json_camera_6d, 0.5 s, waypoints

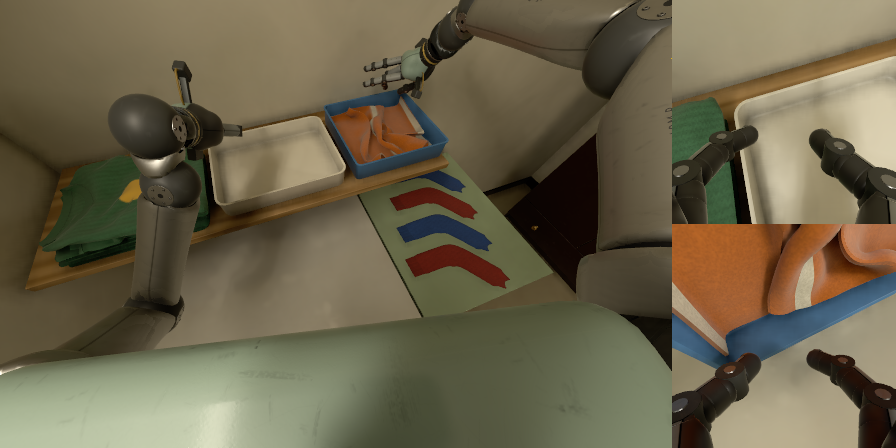R 180 -423 724, -36 0 93, -93 -6 -36, 36, tips 0 -27 145, 23 102 129, 0 26 147, -23 102 129. L -260 -211 510, -10 -38 92, 99 6 14, 40, tips 0 29 145, 23 -103 129, 0 -28 146, -23 -103 129. Base. Head -6 59. Camera 1653, 0 -52 -86
{"right": {"position": [0.180, -0.423, 0.724], "rotation": [-0.054, 0.998, -0.023, -0.933, -0.059, -0.356], "gripper": 0.036, "thumb": [0.000, -0.027, 0.145], "index": [0.023, 0.102, 0.129], "middle": [0.000, 0.026, 0.147], "ring": [-0.023, 0.102, 0.129]}, "left": {"position": [-0.260, -0.211, 0.510], "rotation": [0.110, -0.921, -0.373, 0.988, 0.061, 0.138], "gripper": 0.040, "thumb": [0.000, 0.029, 0.145], "index": [0.023, -0.103, 0.129], "middle": [0.000, -0.028, 0.146], "ring": [-0.023, -0.103, 0.129]}, "base": [0.000, 0.000, 0.000], "head": [-0.110, 1.026]}

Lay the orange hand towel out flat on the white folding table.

{"right": {"position": [0.161, -0.404, 0.754], "rotation": [-0.068, 0.998, -0.018, -0.940, -0.070, -0.333], "gripper": 0.036, "thumb": [0.000, -0.028, 0.145], "index": [0.023, 0.103, 0.128], "middle": [0.000, 0.026, 0.147], "ring": [-0.023, 0.103, 0.129]}, "left": {"position": [-0.260, -0.211, 0.510], "rotation": [0.110, -0.921, -0.373, 0.988, 0.062, 0.139], "gripper": 0.040, "thumb": [0.000, 0.029, 0.145], "index": [0.023, -0.103, 0.130], "middle": [0.000, -0.028, 0.147], "ring": [-0.023, -0.102, 0.129]}, "base": [0.000, 0.000, 0.000], "head": [-0.110, 1.026]}
